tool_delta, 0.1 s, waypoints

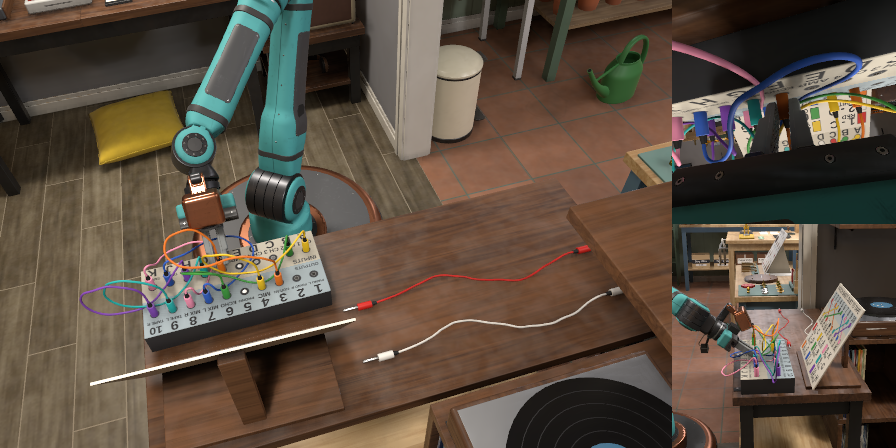R -275 854 688, 22 59 -78, 96 0 27, 13. Camera 1726, -4 74 67, 100 6 0

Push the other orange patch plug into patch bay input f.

R500499500500501500487
